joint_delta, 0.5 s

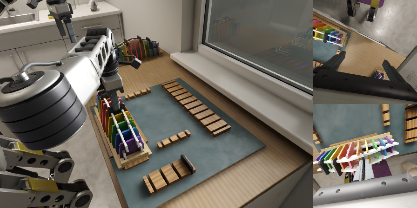R joints 117 64 -112 120 -79 87 66, 370 -263 158, 0 0 -100, -22 -97 0, 5. L joints 120 32 -93 101 -62 98 -110, 391 104 294, 0 0 -100, 0 100 0, 110. Torso joints 347. Base. Camera 179 -728 528, 48 63 -61, 77 -64 -5

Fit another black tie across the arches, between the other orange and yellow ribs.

R491501496502490491501511 L500499500499500500500500 B500500500
